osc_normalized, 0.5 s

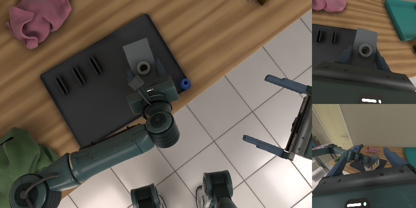R 418 -151 326, 54 84 -7, 84 -54 2, 110. L 571 48 111, 75 6 -66, 15 -99 8, 63. Base. Camera 431 53 968, 6 -2 -100, -20 -98 1

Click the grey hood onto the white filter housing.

[0.000, 0.000, 0.000, 0.000, 0.000, 0.000, -1.00, -0.001, -0.007, -0.039, 0.085, 0.051, 0.000, -0.06, 0.000, 0.000, 0.000]
